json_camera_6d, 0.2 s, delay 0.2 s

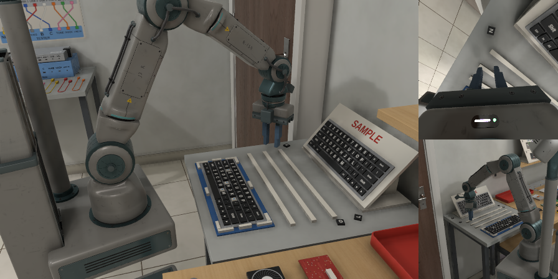R 188 6 1039, 4 90 44, 81 23 -55, 25. Base. Camera 518, -5 -90 -44
{"arm": {"position": [0.188, 0.006, 1.039], "rotation": [0.591, -0.379, 0.712, 0.805, 0.229, -0.547], "gripper": 0.025}, "base": [0.000, 0.000, 0.000]}

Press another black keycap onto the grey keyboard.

{"arm": {"position": [0.245, -0.007, 1.092], "rotation": [0.809, -0.294, 0.509, 0.586, 0.331, -0.740], "gripper": 0.025}, "base": [0.000, 0.000, 0.000]}
